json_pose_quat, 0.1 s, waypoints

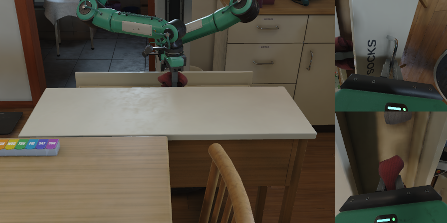R 500 -79 768, -1 0 -100, -99 -11 1, 19. L 357 -85 699, 72 -4 -69, -69 5 -72, 10. Base. Camera 1827 -264 1377, -87 11 -48, 12 99 1
{"right": {"position": [0.500, -0.079, 0.768], "rotation": [0.001, 0.745, -0.667, -0.004], "gripper": 0.019}, "left": {"position": [0.357, -0.085, 0.699], "rotation": [0.272, -0.628, 0.671, -0.285], "gripper": 0.010}, "base": [0.000, 0.000, 0.000]}

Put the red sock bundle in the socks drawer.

{"right": {"position": [0.498, -0.078, 0.740], "rotation": [0.000, 0.748, -0.663, -0.004], "gripper": 0.011}, "left": {"position": [0.351, -0.088, 0.696], "rotation": [0.262, -0.631, 0.674, -0.281], "gripper": 0.000}}
